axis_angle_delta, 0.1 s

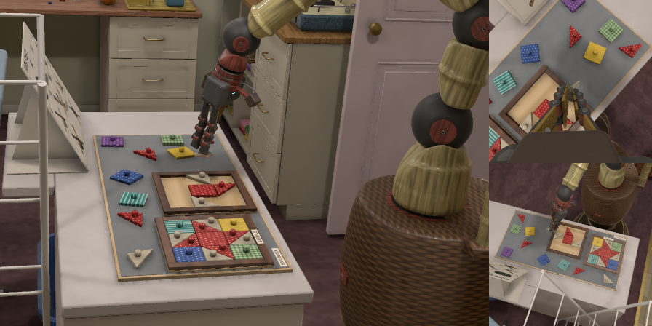R 519 -187 98, 22 -19 -96, -63 -77 0, 9. Camera 698 1558 795, -15 -91 -39, -99 12 8

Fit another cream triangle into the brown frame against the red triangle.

position: -2.1 3.3 -0.1; rotation: 0.06 0.00 -1.00 10.0; gripper: 0.7
